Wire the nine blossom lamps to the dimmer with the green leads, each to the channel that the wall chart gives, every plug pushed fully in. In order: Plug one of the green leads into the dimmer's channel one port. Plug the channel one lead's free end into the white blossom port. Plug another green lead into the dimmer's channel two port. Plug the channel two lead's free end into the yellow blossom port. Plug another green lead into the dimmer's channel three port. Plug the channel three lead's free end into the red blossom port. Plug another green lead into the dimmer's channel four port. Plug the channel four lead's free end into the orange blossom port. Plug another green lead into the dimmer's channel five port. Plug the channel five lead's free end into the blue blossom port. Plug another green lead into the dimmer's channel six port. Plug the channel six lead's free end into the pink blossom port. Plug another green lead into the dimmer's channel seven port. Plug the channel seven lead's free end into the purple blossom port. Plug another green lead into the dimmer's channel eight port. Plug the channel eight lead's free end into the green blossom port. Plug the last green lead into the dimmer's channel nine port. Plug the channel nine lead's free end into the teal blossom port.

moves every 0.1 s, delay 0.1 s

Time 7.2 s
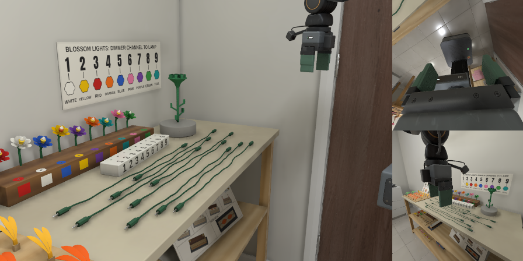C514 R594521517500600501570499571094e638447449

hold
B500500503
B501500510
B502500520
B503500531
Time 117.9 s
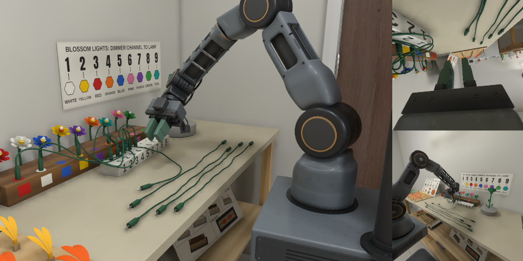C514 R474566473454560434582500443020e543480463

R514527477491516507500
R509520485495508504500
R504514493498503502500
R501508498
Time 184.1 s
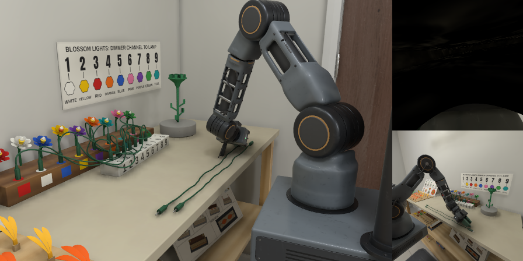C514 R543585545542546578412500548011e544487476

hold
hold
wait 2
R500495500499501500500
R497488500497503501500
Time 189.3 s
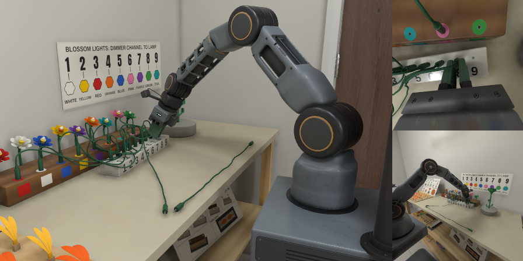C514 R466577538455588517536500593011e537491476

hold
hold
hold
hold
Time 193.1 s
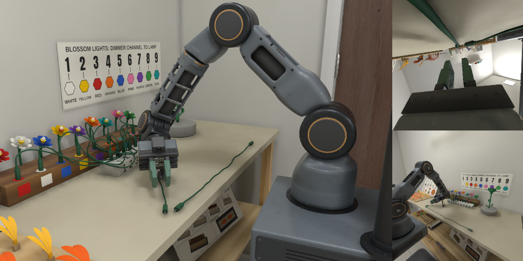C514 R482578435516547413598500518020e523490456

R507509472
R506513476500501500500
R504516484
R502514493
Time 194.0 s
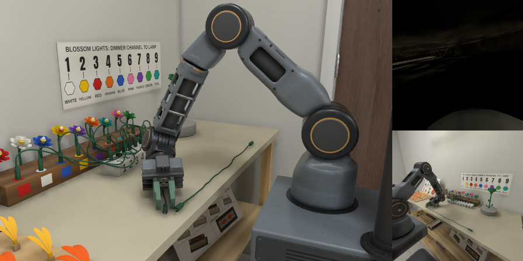C514 R485586424515546413599500517020e520492453

hold
hold
hold
hold
hold
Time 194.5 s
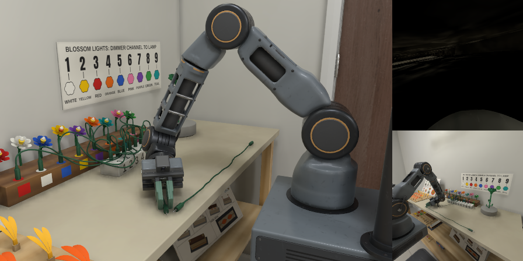C514 R485586424515546413599500517010e520492453

hold
R500495501501500500500
R499488504502499500500
R496477514506494501500
R492470525509490502500
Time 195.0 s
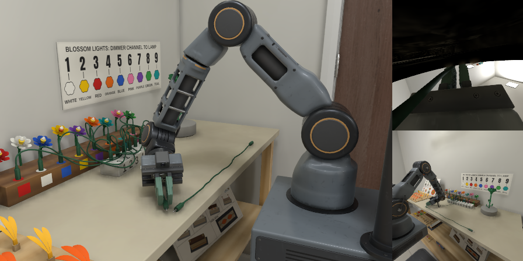C514 R484580427517550415598500520010e523489452

R488469537513486504500
R486470545515482505500
R486472549516481506500
R486475550517481508500
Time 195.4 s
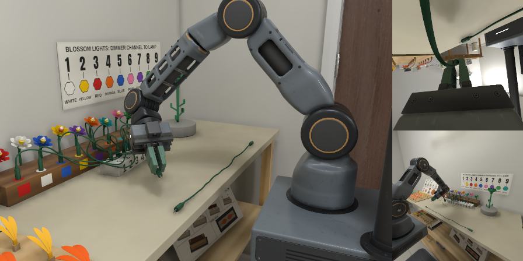C514 R478567445531568434590500543010e527486453

R487477551516481509500
R487478551515481510500
R487479551514481511500
R488480551513481512500
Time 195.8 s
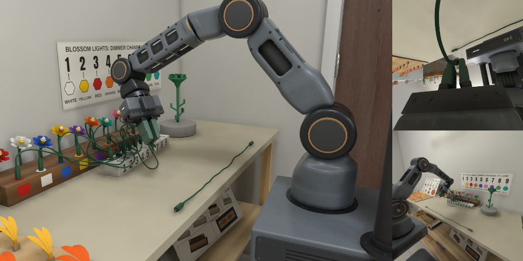C514 R473558467534585460576500565010e528486455

R489481552513481513500
R489482553512481514500
R489483552511481515500
R490485554510481516500
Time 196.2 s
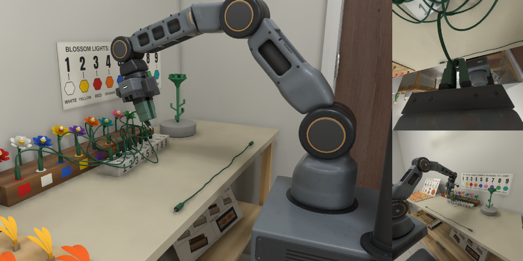C514 R468549489523596484555501584010e530486458

R491486554509481516500
R491488555508481517500
R490491556507481518500
R491493557506480518500
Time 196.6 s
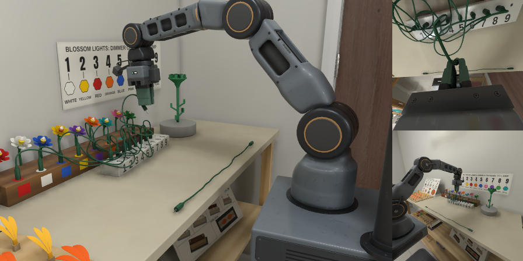C514 R465544512502600499530501595010e532487464

R491496558504480519500
R491501558503480520500
R492509558502481520500
R492518557501481519500
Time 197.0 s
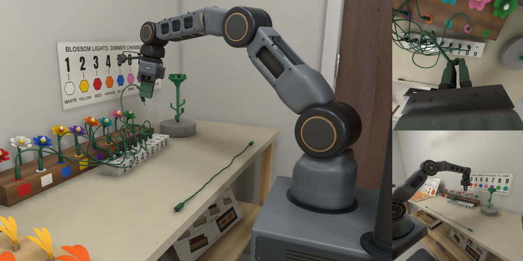C514 R461544536475597500501501600010e533494476

R493531551499483518500
R494541542498486515500
R496545529499490511500
R498541516500494506500
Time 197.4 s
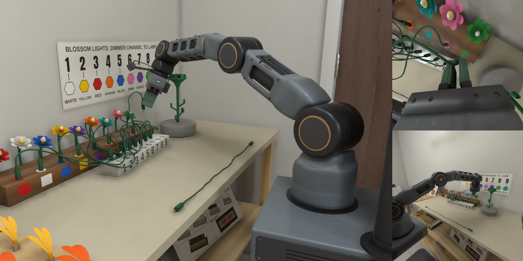C514 R459556553458590491481501598010e531508489

R499529506500497503500
R500518502
R500509500
R500504500
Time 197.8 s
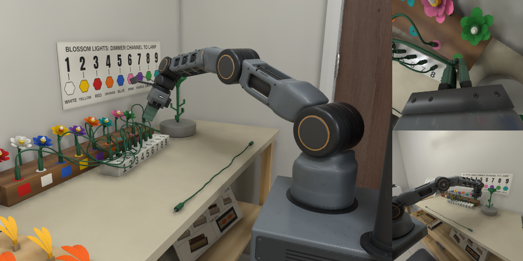C514 R459568556455589489477500597010e531516493

R499502500
hold
hold
hold
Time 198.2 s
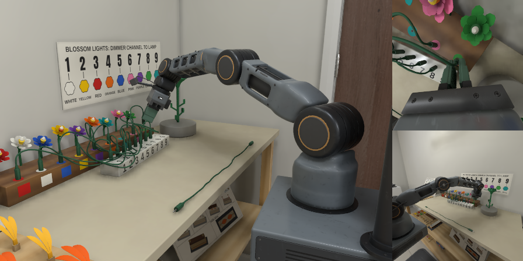C514 R458568556455589489477500597010e531517493

hold
R500501500
R500503500
R500505500
R500505500
R500505500
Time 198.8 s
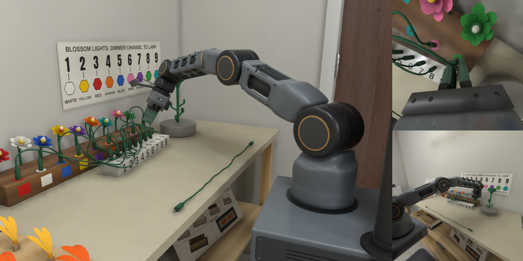C514 R458570556455589489477500597010e530517493

R500505499
R500505499
R500506500
R500507500
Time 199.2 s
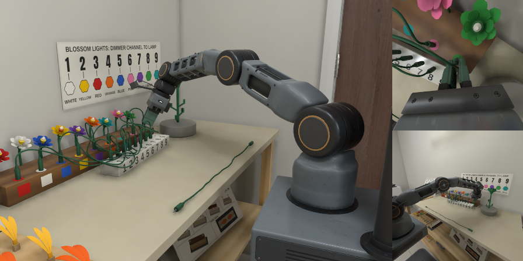C514 R458572555455589489477500597010e530517493

R500507500
R500507500
R500508500
R500509500
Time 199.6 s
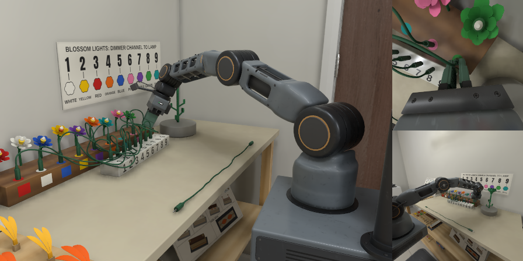C514 R458573555454588489477500597010e530517493

R500510500
R500509500
hold
hold
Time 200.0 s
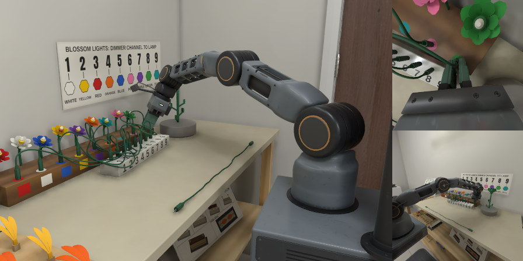C514 R459574555454588490477499597010e530518493

hold
hold
hold
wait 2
R500504500
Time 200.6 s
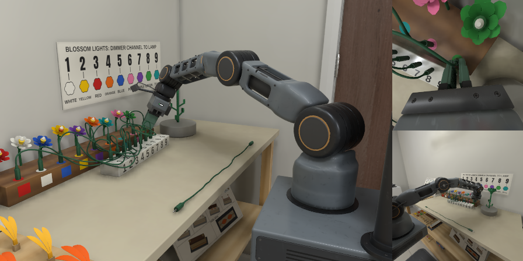C514 R459574555454588489477499597010e530518493

R500501500500500499515
R500500500500500499510
hold
hold
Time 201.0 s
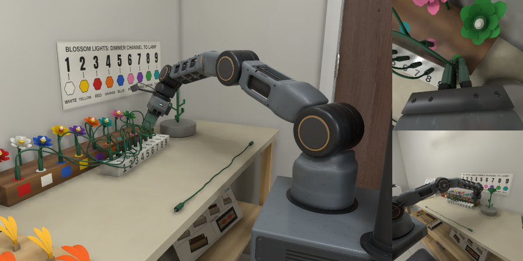C514 R458574555454588489477500597011e530518493

hold
hold
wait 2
R504494501500500499500
R508488501501499497500
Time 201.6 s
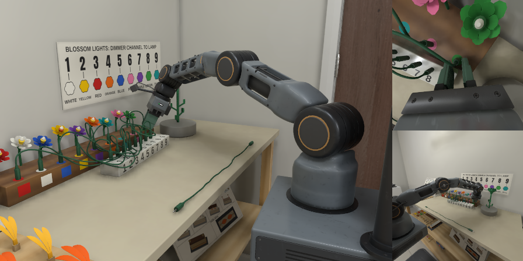C514 R459574556455589489477500597020e531517493

R516482502503495491500
R522481501505490483500
R529485499508485476500
R533492496511482472500
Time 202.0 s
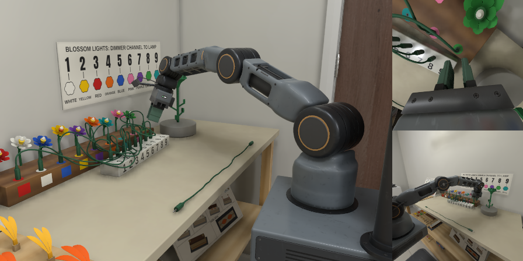C514 R466566556472596491467499595020e530516492

R537497494514482471500
R540500491516483472500
R545502489517483473500
R547503489517483476500
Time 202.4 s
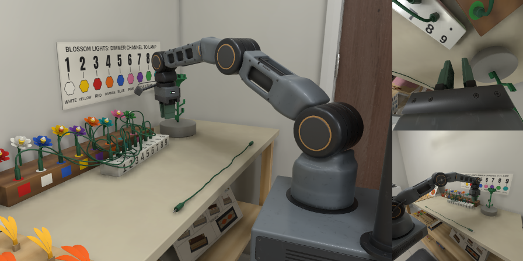C514 R483565553513599510444499583020e531502484

R550504488518484478500
R551504486518485480500
R554506485518486482500
R554506485518487484500
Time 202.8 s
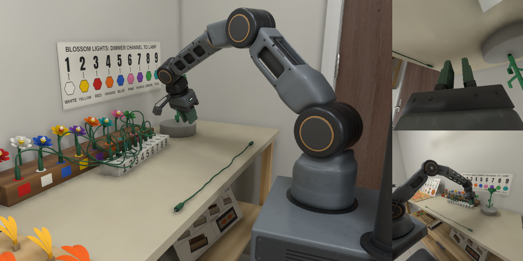C514 R504567548536584540427499568020e539487472

R555507484517488485500
R555508483517488487500
R556508483516489489500
R555508483515490490500
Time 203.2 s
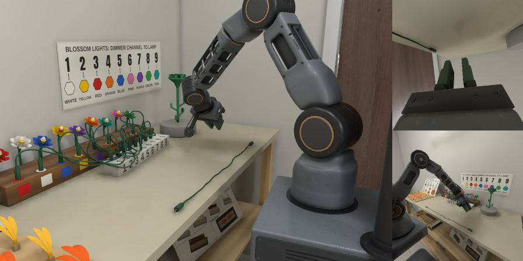C514 R527570541541563566416499554020e547479464

R548510486512492493500
R538512489508495495500
R523511493504498497500
R511510497502499499500
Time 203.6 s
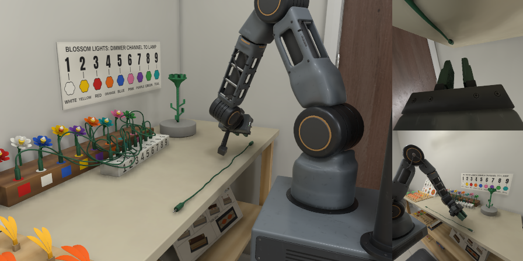C514 R546575536539548579411500545020e551477465

R504507499
hold
hold
R500500500
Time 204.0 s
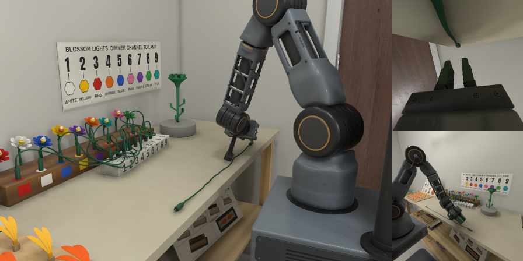C514 R548577535539547579410500544020e550478466

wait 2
R502501506
R505502513
R509506522
R510510526500501500500
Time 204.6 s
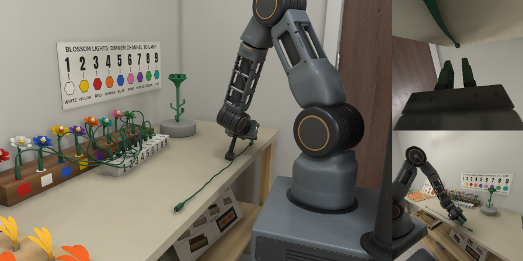C514 R549578539539547579410500544020e551480470

R509514523
R506516515
R503513507
R501509502
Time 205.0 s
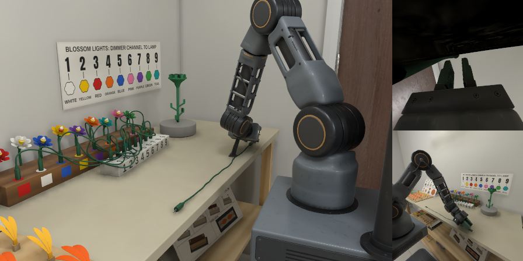C514 R553584548540547579411500545020e550485477

R500505500
hold
hold
R500501500499500500480
hold
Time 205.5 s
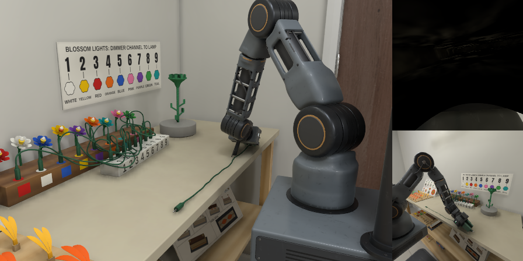C514 R553585548540547579411500545020e550485478

hold
R500501499500500500500
hold
hold
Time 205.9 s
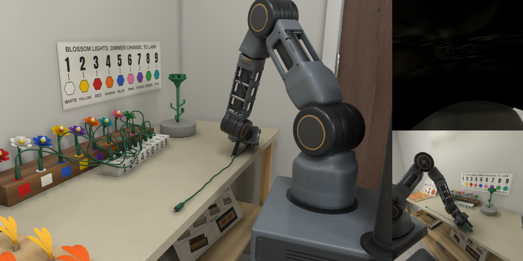C514 R552585548540547579411500545011e549485478

hold
hold
R499494500
R495487499499501500500
R480482498496504502500
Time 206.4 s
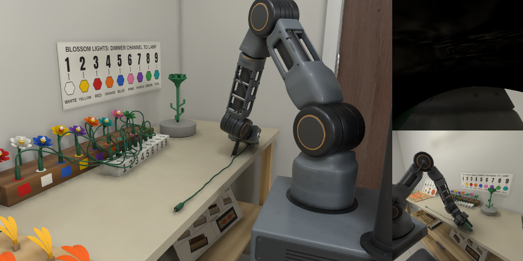C514 R552583548540547579411500545011e550484476

R463481497492509504500
R450484497488514508500
R444487497485517511500
R441489497483519514500
